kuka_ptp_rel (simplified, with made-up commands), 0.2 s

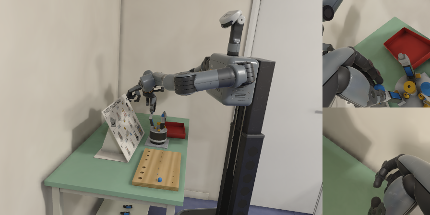R joints -6 68 -9 109 39 -56 47, 527 -479 169, -1 0 -100, 94 -33 -1, 7, tips 17 30 107, 25 63 109, 6 44 75, -13 40 67. L joints 77 27 -78 96 101 -52 -30, 436 -163 211, -6 2 -100, 30 95 0, 10, tips 17 -33 124, 25 -60 125, 6 -59 125, -13 -40 66. Torso joints 759. Base. Camera 692 1313 679, -20 -94 -29, -98 18 8

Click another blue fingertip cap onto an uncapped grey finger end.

L: GRIP(0.0)
L: SET_thumb({thumb_x 0.4, thumb_y -5.0, thumb_z -1.6})
L: SET_middle({middle_x 0.0, middle_y 1.1, middle_z -1.0})
